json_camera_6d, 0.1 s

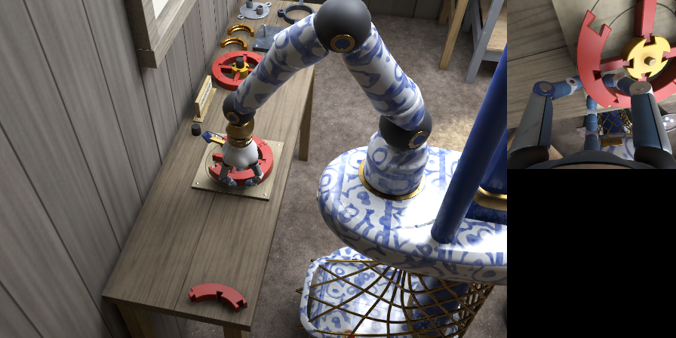R -34 26 1323, -1 64 77, 83 -43 37, 31, tips 0 -21 146, 23 14 147, -19 12 145. Base. Camera 1047, -2 -67 -74
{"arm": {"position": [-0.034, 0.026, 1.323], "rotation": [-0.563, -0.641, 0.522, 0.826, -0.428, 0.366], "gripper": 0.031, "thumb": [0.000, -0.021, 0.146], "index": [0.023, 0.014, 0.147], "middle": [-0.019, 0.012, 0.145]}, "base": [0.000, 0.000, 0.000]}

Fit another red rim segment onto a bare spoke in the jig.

{"arm": {"position": [-0.034, 0.031, 1.328], "rotation": [-0.563, -0.641, 0.522, 0.827, -0.428, 0.366], "gripper": 0.016, "thumb": [0.000, -0.017, 0.144], "index": [0.015, 0.007, 0.144], "middle": [-0.016, 0.012, 0.144]}, "base": [0.000, 0.000, 0.000]}
